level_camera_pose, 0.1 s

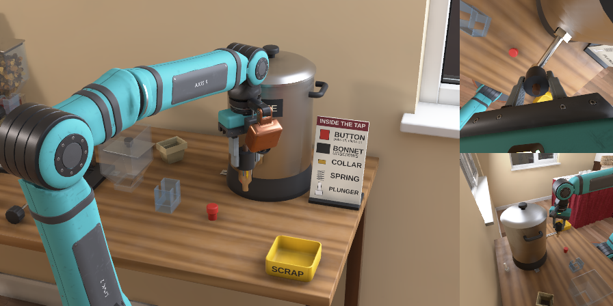R 22 768 1474, 0 100 0, 89 0 47, 42. Base. Camera 1731, -1 46 89, 100 2 0
R506692619500600500589500547042 B500500500

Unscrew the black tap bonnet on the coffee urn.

R505692618500600500549500587032
